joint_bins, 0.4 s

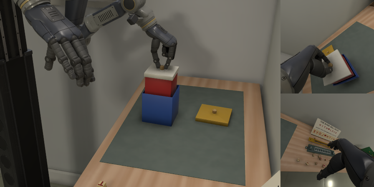R joints 59 57 -62 119 44 -98 34, 463 -240 357, 0 0 -100, 100 0 0, 96, tips 15 -12 123, 21 106 124, 4 106 125, -13 107 122, -28 104 102. L joints 4 -4 3 123 -6 -82 10, 404 254 204, 0 -1 -100, -95 -31 0, 5, tips 15 -30 125, 16 -55 126, 6 -45 65, -10 -42 58, -22 -41 52. Torso joints 750. Base. Camera 966 -708 625, -51 74 -43, 82 57 0

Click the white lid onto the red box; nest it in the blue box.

128 128 128 128 128 128 128 255 128 128 128 128 128 128 128 128 128 128 128 128 128 128 128 128 108 127 104 127 173 134 0 128 128 128 128 128 128 128 128 128 128 128 128 128 128 128 128 128 128 128
